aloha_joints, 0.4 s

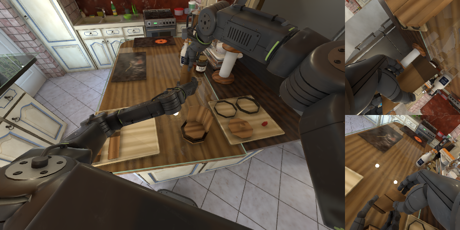R joints 106 -1 -98 53 101 -65 32, 612 108 329, -20 8 -98, 89 43 -15, 24, tips 13 21 104, 20 58 105, 6 57 105, -8 34 55, -18 33 50. L joints 43 35 -55 120 -5 -64 -34, 590 108 256, 90 42 -15, -39 90 18, 49, tips 13 -6 105, 18 -68 105, 4 -68 106, -11 -69 102, -23 -64 92. Torso joints 867. Base. Head 18 52. Camera 127 25 610, 58 19 -79, 31 -95 0
[0.754, 0.612, -0.953, 2.103, -0.084, -1.113, -0.593, 0.61, 0.013, -0.006, 0.105, 0.018, -0.068, 0.105, 0.004, -0.068, 0.106, -0.011, -0.069, 0.102, -0.023, -0.064, 0.092, 1.854, -0.018, -1.704, 0.918, 1.759, -1.128, 0.566, 0.30, 0.013, 0.021, 0.104, 0.020, 0.058, 0.105, 0.006, 0.057, 0.105, -0.008, 0.034, 0.055, -0.018, 0.033, 0.050, 0.867, 0.000, 0.000, 0.000, 0.312, 0.909]

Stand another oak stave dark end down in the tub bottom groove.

[0.754, 0.611, -0.953, 2.103, -0.086, -1.114, -0.593, 0.43, 0.013, -0.019, 0.104, 0.017, -0.061, 0.104, 0.004, -0.063, 0.105, -0.011, -0.068, 0.102, -0.023, -0.064, 0.092, 1.832, -0.004, -1.714, 0.965, 1.731, -1.101, 0.600, 0.30, 0.013, 0.021, 0.104, 0.020, 0.058, 0.105, 0.006, 0.057, 0.105, -0.008, 0.034, 0.055, -0.018, 0.033, 0.050, 0.867, 0.000, 0.000, 0.000, 0.311, 0.907]
